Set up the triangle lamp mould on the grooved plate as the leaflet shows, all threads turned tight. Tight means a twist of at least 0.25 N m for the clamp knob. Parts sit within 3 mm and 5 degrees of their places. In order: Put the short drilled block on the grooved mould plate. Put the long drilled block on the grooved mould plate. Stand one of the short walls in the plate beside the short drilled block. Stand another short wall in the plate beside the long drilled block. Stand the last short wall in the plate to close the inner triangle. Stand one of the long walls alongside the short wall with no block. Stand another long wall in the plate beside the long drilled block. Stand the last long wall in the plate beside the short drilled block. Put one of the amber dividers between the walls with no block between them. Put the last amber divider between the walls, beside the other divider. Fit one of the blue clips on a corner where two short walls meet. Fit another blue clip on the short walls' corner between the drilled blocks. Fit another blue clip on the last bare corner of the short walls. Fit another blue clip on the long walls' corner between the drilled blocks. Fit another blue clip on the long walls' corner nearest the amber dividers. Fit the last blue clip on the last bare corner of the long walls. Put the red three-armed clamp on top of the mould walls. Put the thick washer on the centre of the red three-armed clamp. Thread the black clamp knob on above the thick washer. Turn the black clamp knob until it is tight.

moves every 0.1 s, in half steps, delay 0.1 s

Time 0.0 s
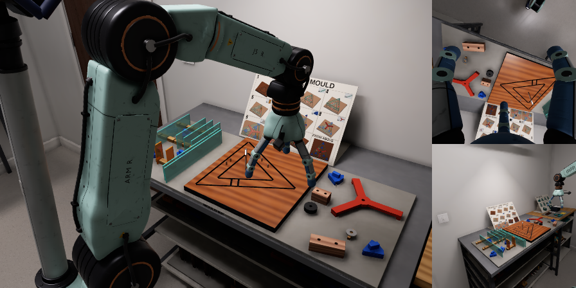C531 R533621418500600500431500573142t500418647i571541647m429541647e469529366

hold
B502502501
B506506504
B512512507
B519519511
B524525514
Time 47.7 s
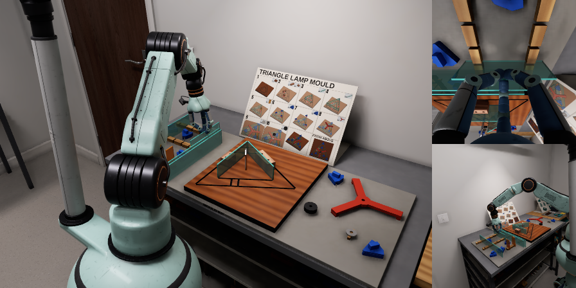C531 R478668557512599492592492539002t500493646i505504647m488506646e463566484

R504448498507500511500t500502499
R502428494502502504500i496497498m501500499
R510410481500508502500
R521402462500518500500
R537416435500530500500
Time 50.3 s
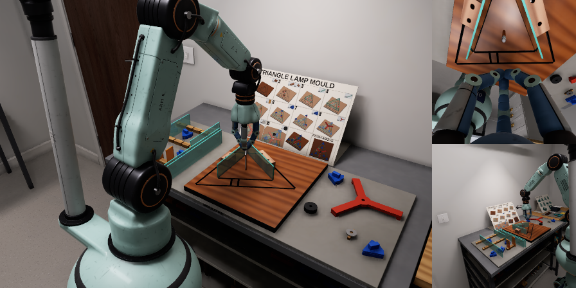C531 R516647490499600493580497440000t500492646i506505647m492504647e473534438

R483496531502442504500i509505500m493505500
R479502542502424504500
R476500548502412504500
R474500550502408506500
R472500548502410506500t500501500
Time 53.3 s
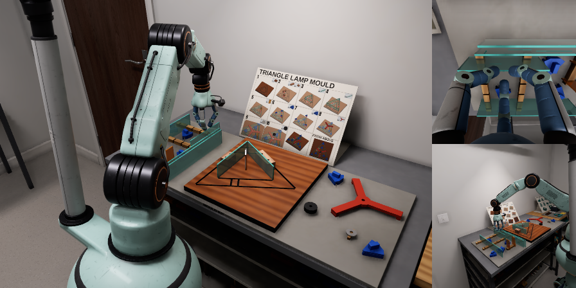C531 R481663555502600499408501461019t500483646i515509647m485509647e467561479

hold
R502512500
R502524500
R502526500
R500520500
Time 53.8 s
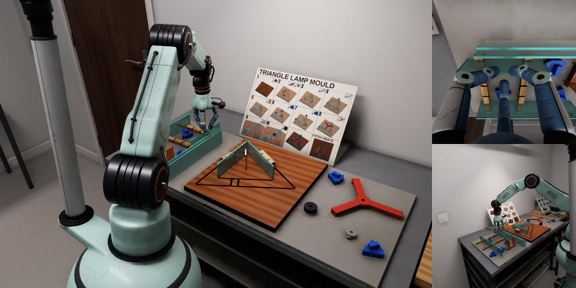C531 R481666555502600499408501461019t500483646i515509647m485509647e467563480

R500518500
R500514500
R500508500
hold
hold
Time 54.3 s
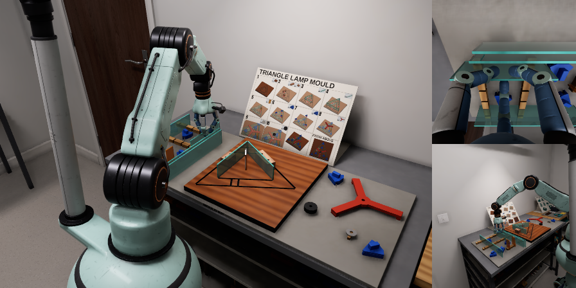C531 R481670555502600499408501461019t500483646i515509647m485509647e467564481

Rt500505500i495497500m504497500
hold
Rt500505500i495497500m504497500
Rt500505500i495497500m505497500
Rt500505500i495497500m505497500
Rt500505500i494497500m501500500
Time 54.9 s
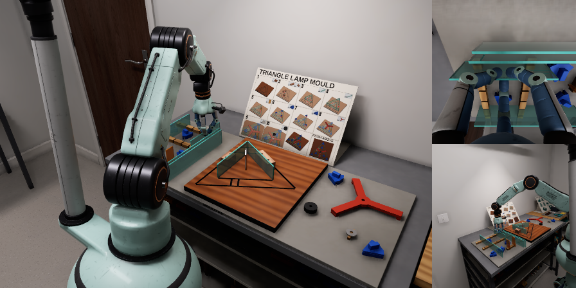C531 R481670555502600499408501461007t500489647i510505647m489506647e467564481

Rt500501499i497499498m503498498
Rt500504497i494497495m508495495
Rt500506496i491496494m512493493
Ri492497495m511494494
hold
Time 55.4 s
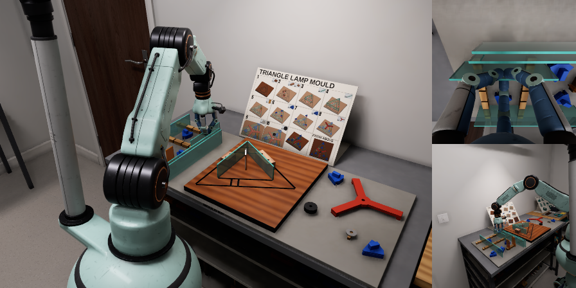C531 R481670555502600499408501461003t500491646i507503646m490505647e467564481

Rm510494495
Ri493498497
R500498500
R500488500
R500478500
R500472500
R500474500
R500484500
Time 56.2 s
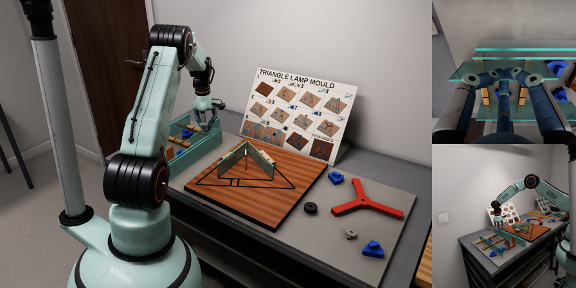C531 R481665555502600499408501461003t500491646i507503646m490505647e467562479

hold
Ri492499496
hold
R500496500
R500486500
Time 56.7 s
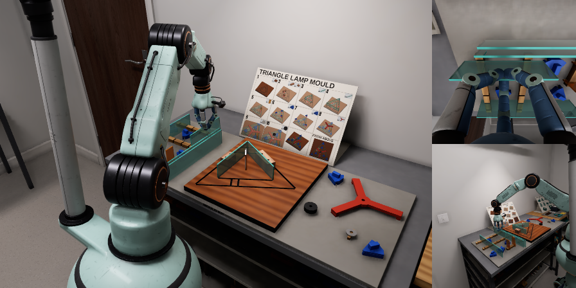C531 R481664555502600499408501461003t500491646i507503646m490506647e467561479

R500470500i492496495
R500444498500504500500
R502420496500508500500
R507406487500526500500
R514410475500544500500
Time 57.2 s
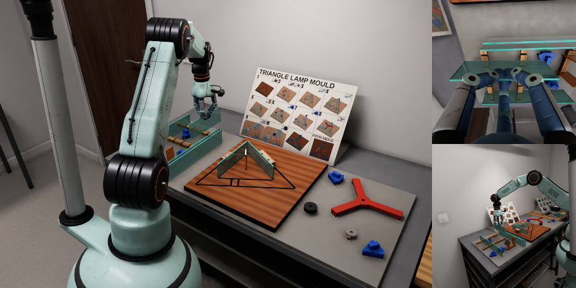C531 R482647553502600499405502470002t500491646i507503646m490505647e466555473

R517440469500556500500
R517474467500560500500
R517494465498562500500
R519498465498564500500
R519498465500564498500
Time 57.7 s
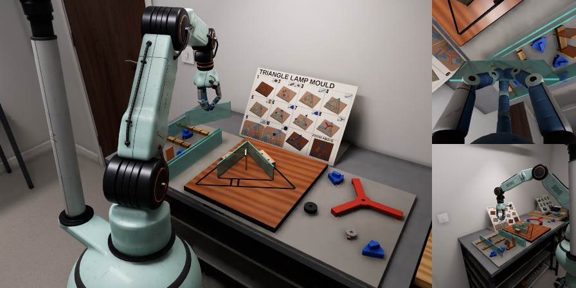C531 R487639544502600498403502525002t500491646i507503646m490505647e467548465

R519500465500564498500
R517500463500562500500
R519500465498564500500i492498496
R519498465498564498500
R519500465500564498500
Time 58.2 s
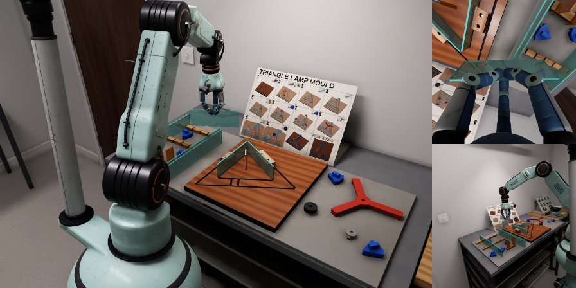C531 R492639535502600498435503576002t500491646i507503646m490505647e468544459

R517500465500562498500
R517500465500562498500
R519498465498564498500
R519500463498564498500
R517500465500562498500
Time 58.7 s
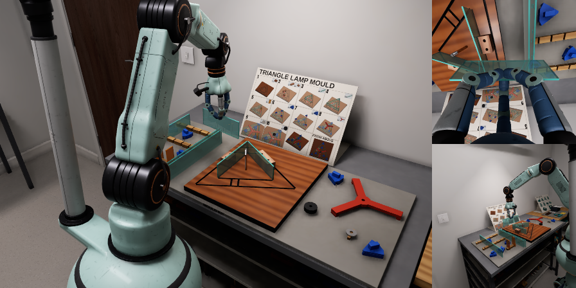C531 R497639525502600497488504599002t500491646i507503646m490505647e469540453

R517498465500564498500
R517500465500564498500
R519500465500564498500
R519500465498562498500
R519500465498562498500
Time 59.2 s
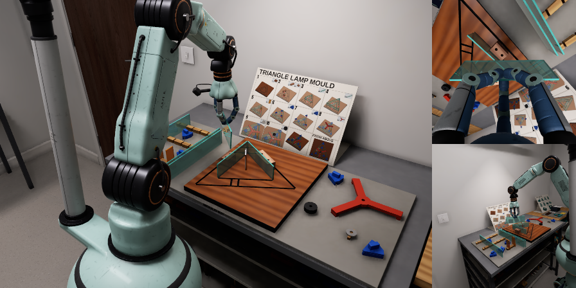C531 R502639516501600496546503589002t500491646i507503646m490505647e469537447

R519500465500564498500
R517498465500564498500
R517498465498564498500
R519500465498564496500
R519500465498562496500
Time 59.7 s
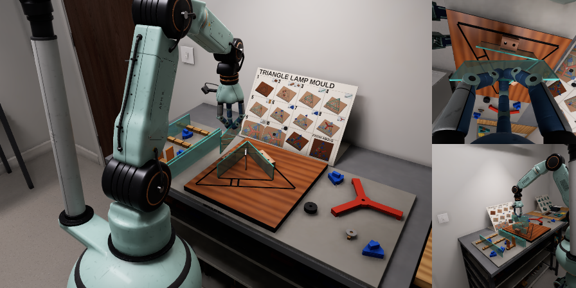C531 R507639507501600495588501547002t500491646i507503646m490505647e470535442

R517500463500562496500
R517500465500562498500
R519500465498564498500
R519498465498564496500
R519498465498562496500
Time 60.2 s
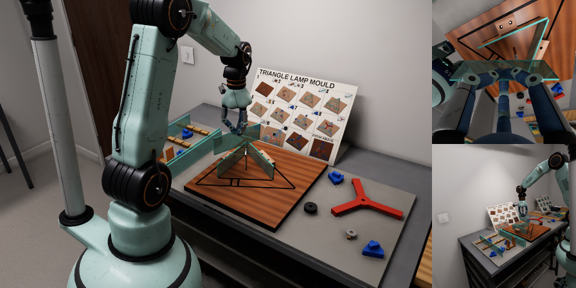C531 R512639497501600494599499489002t500491646i507503646m490505647e470533437

R517500465500562496500
R517506465500562496500
R514524471498552498500
R512546479498540498500
R507548489498522498500
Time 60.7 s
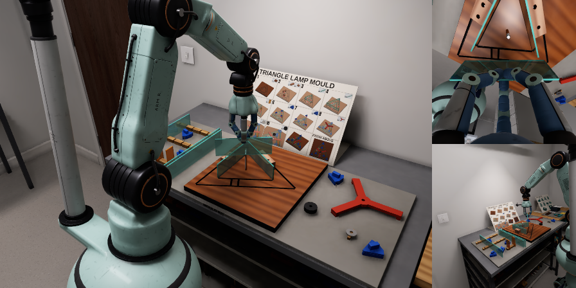C531 R516644489500600494581496442002t500491646i507503646m490505647e471533436

R502534496500508498500
R500516500i492499496m509494494
hold
R500500500
Ri492496496m510495495
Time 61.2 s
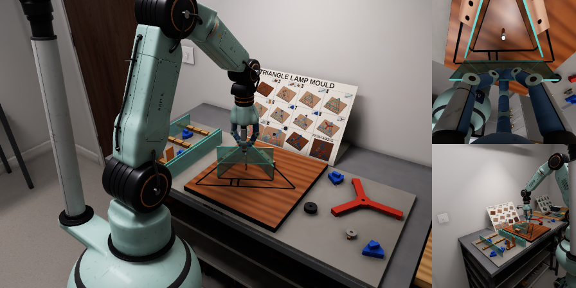C531 R516649488501600494579496439002t500491646i507503646m490505647e472534438

R500502500
R500512498498498504500
R500526496
R502542498498498502500
R502554500
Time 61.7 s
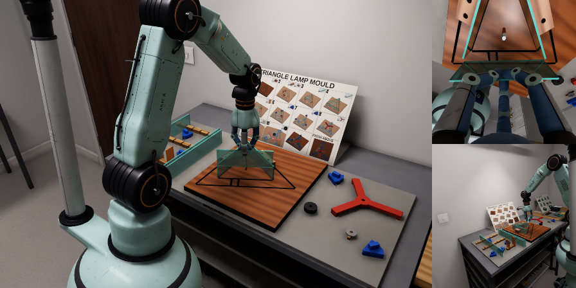C531 R516654488499600493580496440002t500491646i507503646m490506647e475536441

R500554502
R500546502
R500534502
R500526502
R500520500
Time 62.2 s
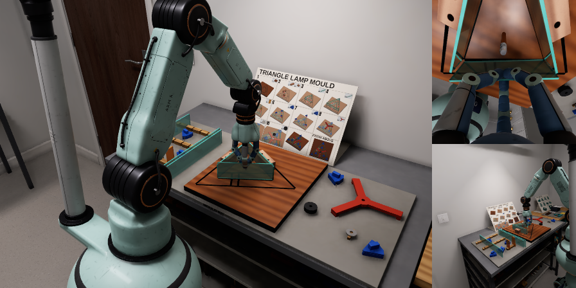C531 R516666488499600492580496440002t500491646i507503646m490506647e480540446

R500518500
R500510500
hold
hold
hold
Rt500503499i496499498m505497498
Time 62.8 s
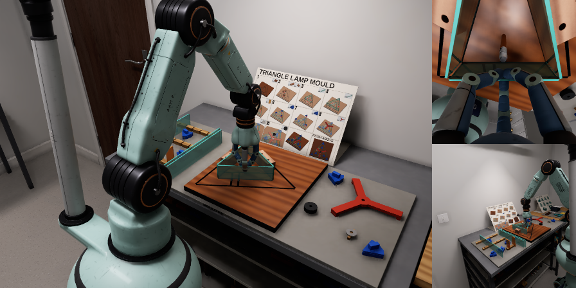C531 R516668488499600493580496440003t500491646i507503646m490506647e481541447

Rt500501500i499500500m501500500
Rt500498500i502501500m498501500
Rt500496500i504502500m496502500
Rt500495500i504502500
Rt500496500
Ri504503500m499500500
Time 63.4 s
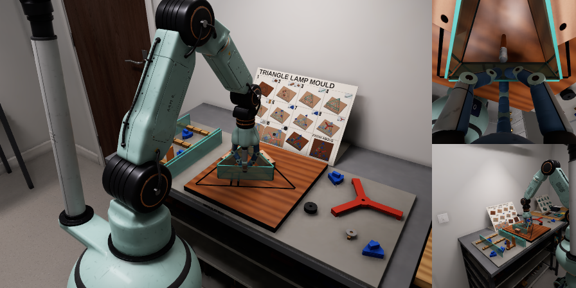C531 R516668488499600493580496440012t500486646i511505646m486508647e481541448

Rt500499500m500500499
hold
Rt500499500
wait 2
R500488500i500501500
R500476500
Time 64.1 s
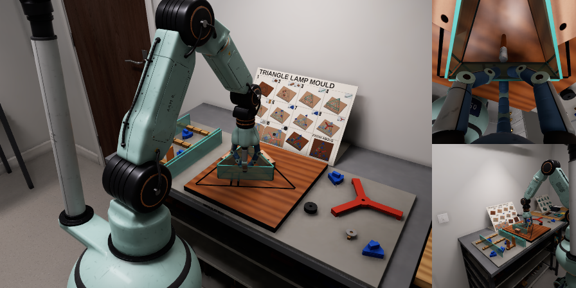C531 R516668488499600492580496440015t500485646i514507646m486508646e480541447

R498460500
R494450504502496504500t500498500i502501500m498501500
R474444522509482511500
R453446540519466518500
R429464558528450522500
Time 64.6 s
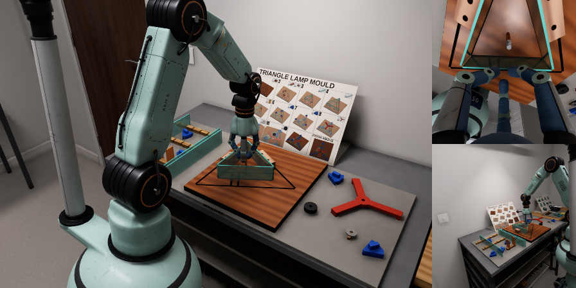C531 R512656492494600497585503448018t500483646i515508646m485508646e474536441

R414488569536440527500
R408500575542436525500
R407502577546436522500
R408504575551438518500
R410510573553442516500
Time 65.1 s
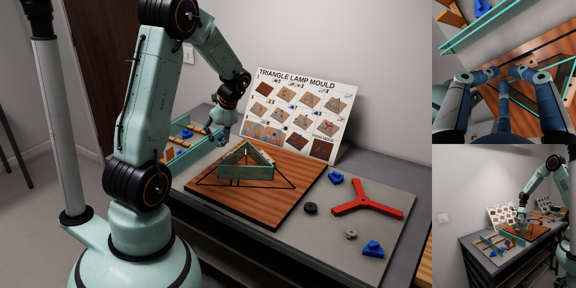C531 R485653513466591524594531514019t500483646i515508646m484509646e473536444

R429530556543456512500
R451550540532470507500
R474548522520484504500
R491536507510494503500
R498520500
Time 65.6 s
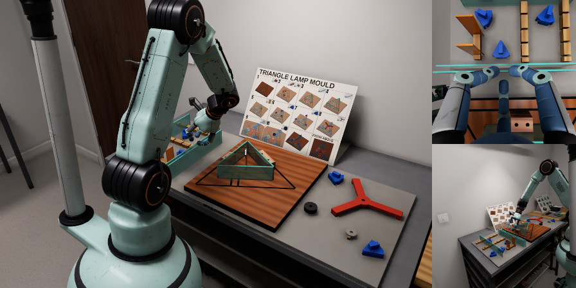C531 R473661523454582535585529544019t500483646i515508646m484509646e477542453

hold
hold
hold
R500506500
R500514500
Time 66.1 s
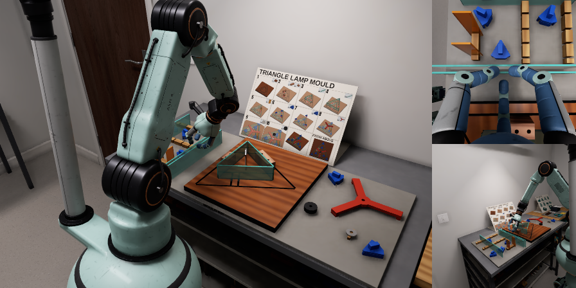C531 R473663523454581536585529544019t500483646i515508646m484509646e477543454

R502520500
R502520500
R500518502
R500516502
hold
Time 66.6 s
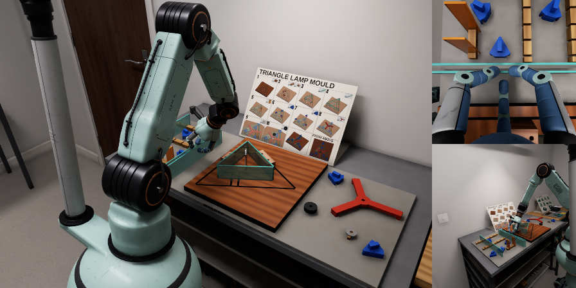C531 R473668523454581536585529544019t500483646i515508646m484509646e479546457

hold
R502500496
R506502495
R508500495
R508500495
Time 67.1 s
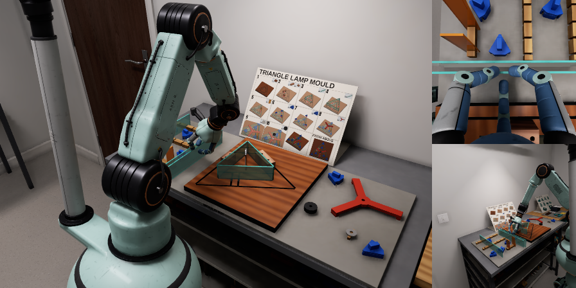C531 R475668522454581536585529544019t500483646i515508646m484509646e480546457

hold
R502500498
R500494500
R500488500
R500490500
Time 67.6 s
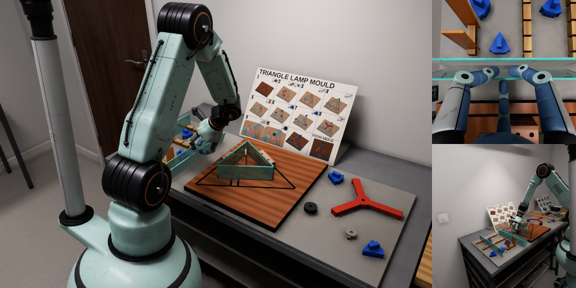C531 R475667522454581536585529544019t500483646i515508646m484509646e479545456

hold
hold
hold
R500502500498500496500
R498504502495500494500
R496504502493500491500m501500500
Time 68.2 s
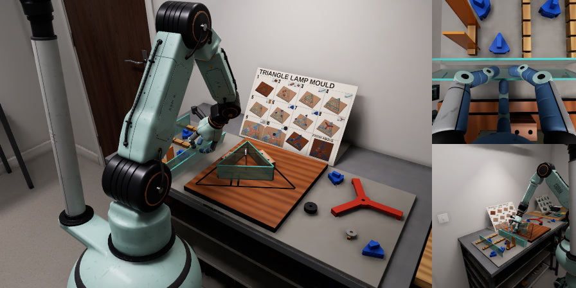C531 R475667522456583534585528544019t500483646i515508646m484509646e478545456

R498504502493500489500
R498504500491500489500
R498506502491500489500
R496506502493498489500m500501501
R496506502493500489500
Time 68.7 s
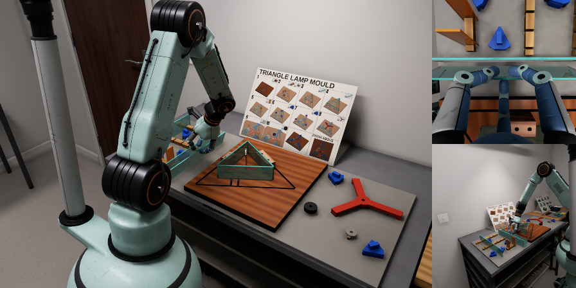C531 R475669522464589528588522543019t500483646i515508646m485509646e475544456

R496504502491500489500
R498504502491500489500
R498504502491500489500m500499499
R498504502493500489500
R498504502493500489500
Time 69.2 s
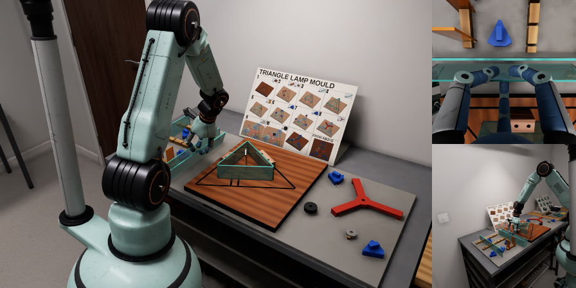C531 R474670522473594521590517541019t500483646i515508646m485509646e472544457

R498504502493500491500
hold
hold
hold
Rt500504500i496498500m504498500
hold
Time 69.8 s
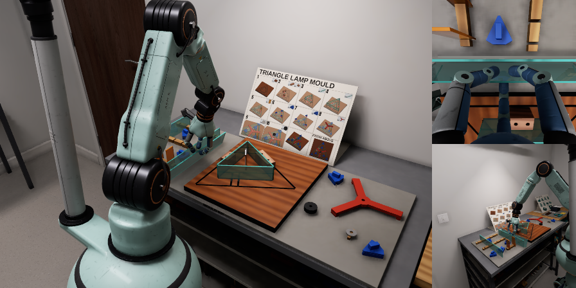C531 R474671522477596518590515540018t500483646i515508646m485508646e471544458

Rt500504500
Rt500504500i496498500m504498500
Rt500504500i496498500m504498500
Rt500504500i496498500m504498500
Rt500504500i496498500m500500499
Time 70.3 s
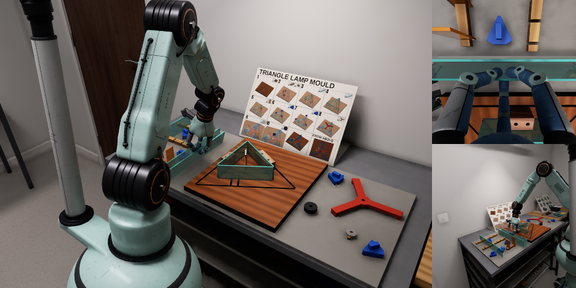C531 R474671522477596518590515540007t500489646i510505647m489506647e471544458

Rt500505500i500501500m500500499
Rt500505500
Rt500501499i498499499m503498499
Rt500503497i493496497m507496497
Rt500505496i490494495m510494495
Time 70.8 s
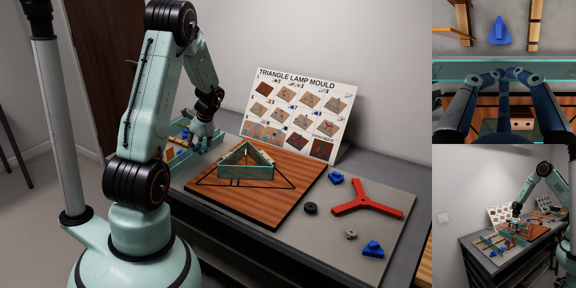C531 R474671522477596518590515540004t500492646i508505646m489507647e471544458

hold
hold
R500492500498500496500i493496496
R498486500495500494500
R496486502491500487500
R496490502486500481500
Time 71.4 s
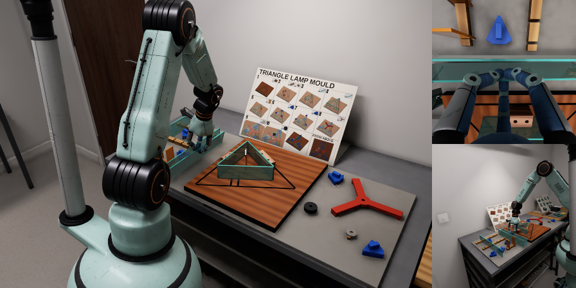C531 R474669522480597515591512540002t500492646i507503646m489506647e469543457

R496490504482500478500
R498490504482500478500
R498488502484500479500
R498482502486500479500
R498460502491500487500
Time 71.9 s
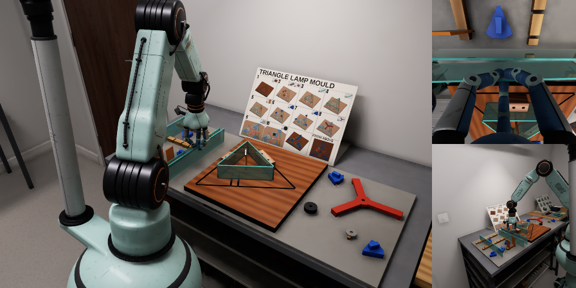C531 R474666522500600500592500539002t500492646i507503646m489506646e464543460

R502434498496504496500
R516408481498512500500
R533398465500524500500
R555416440500540500500
R573444422498554500500
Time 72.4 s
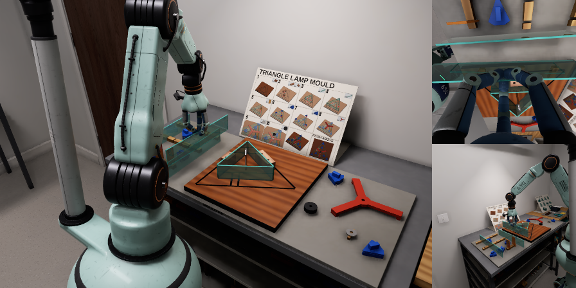C531 R479645517503600498596497527002t500492646i507503646m489506646e463535445

R584472410498562500500
R586492409498566500500
R586502407498566500500
R586512409498564500500
R579536414498560500500
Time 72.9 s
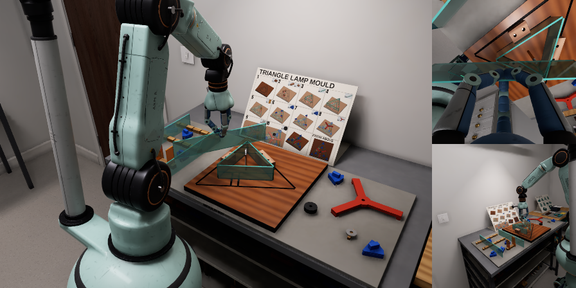C531 R501640493500600496595499469002t500492646i507503646m489506646e465530431

R568562427496552498500
R546582450496536498500
R527588470498520498500
R511568487500510498500
R504542494
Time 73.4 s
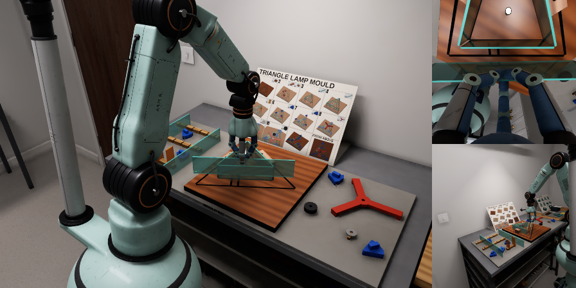C531 R514658479499600495579498439002t500492646i507503646m489506647e474534437

R500520498
hold
R500502500
hold
hold
